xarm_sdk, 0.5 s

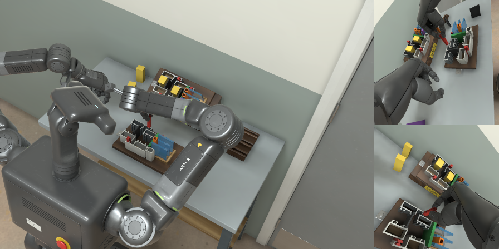R 453 12 126, 2 -1 -100, 100 -2 2, 0, tips 17 36 124, 18 55 125, 6 45 63, -10 42 56, -22 42 51. L 410 194 128, 0 0 -100, -62 79 0, 10, tips 15 -29 124, 15 -64 125, 7 -44 74, -10 -40 66, -21 -39 60. Base. Camera -345 -509 1277, 57 27 -78, 50 -86 7
right.set_servo_cartesian([453.1, 12.3, 125.9, 179.0, 0.7, 88.8])
right.set_gripper_position(0)
right.move_thumb(17.0, 35.6, 124.0)
right.move_index(17.5, 55.1, 125.3)
right.move_middle(6.4, 44.9, 62.9)
right.move_ring(-10.0, 42.5, 55.9)
right.move_little(-21.9, 42.0, 50.8)
left.set_servo_cartesian([409.7, 194.3, 128.1, -179.8, -0.2, -142.0])
left.set_gripper_position(84)
left.move_thumb(15.4, -29.5, 123.8)
left.move_index(15.5, -64.3, 125.1)
left.move_middle(6.6, -43.7, 74.0)
left.move_ring(-9.6, -40.4, 66.1)
left.move_little(-21.4, -38.7, 60.0)
base.move(0.0, 0.0, 0.0)

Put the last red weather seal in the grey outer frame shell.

right.set_servo_cartesian([453.0, 15.7, 117.1, 179.0, 0.7, 86.5])
right.set_gripper_position(5)
right.move_thumb(18.7, 50.7, 118.9)
right.move_index(19.2, 40.2, 119.2)
right.move_middle(6.4, 44.4, 63.2)
right.move_ring(-10.1, 42.7, 55.8)
right.move_little(-21.6, 42.0, 50.7)
left.set_servo_cartesian([409.7, 193.4, 128.3, -179.8, -0.1, -142.0])
left.set_gripper_position(87)
left.move_thumb(15.5, -29.8, 123.9)
left.move_index(15.4, -63.7, 125.1)
left.move_middle(6.5, -43.7, 73.7)
left.move_ring(-9.7, -40.5, 65.5)
left.move_little(-21.2, -38.6, 60.0)
